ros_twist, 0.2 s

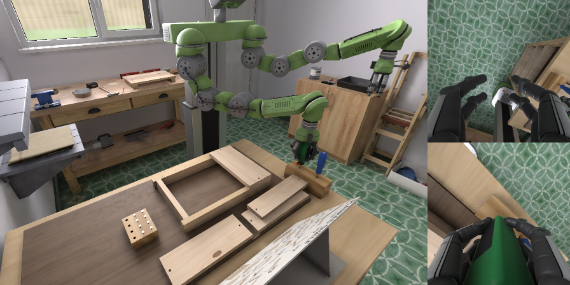R 587 56 137, 1 1 -100, 69 73 2, 19, tips 20 -17 145, 18 18 146, -18 17 145, -18 -17 146. L 632 465 364, 0 0 -100, 42 -91 0, 42, tips 18 29 147, 18 -29 147, -18 -29 146, -18 28 146. Base. Camera 1022 -729 700, -70 49 -52, 58 82 -1

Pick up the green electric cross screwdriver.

right_twist: {linear: {x: 0.000, y: 0.000, z: 0.000}, angular: {x: 0.00, y: 0.00, z: 0.00}}
right_gripper: {position: 0.004}
right_thumb: {thumb_x: 0.000, thumb_y: 0.000, thumb_z: 0.000}
right_index: {index_x: 0.000, index_y: 0.000, index_z: 0.000}
right_middle: {middle_x: 0.000, middle_y: 0.000, middle_z: 0.000}
right_ring: {ring_x: 0.000, ring_y: 0.000, ring_z: 0.000}
left_twist: {linear: {x: 0.000, y: 0.000, z: 0.000}, angular: {x: 0.00, y: 0.00, z: 0.00}}
left_gripper: {position: 0.042}
left_thumb: {thumb_x: 0.000, thumb_y: 0.000, thumb_z: 0.000}
left_index: {index_x: 0.000, index_y: 0.000, index_z: 0.000}
left_middle: {middle_x: 0.000, middle_y: 0.000, middle_z: 0.000}
left_ring: {ring_x: 0.000, ring_y: 0.000, ring_z: 0.000}
cmd_vel: {linear: {x: 0.000, y: 0.000}, angular: {z: 0.00}}
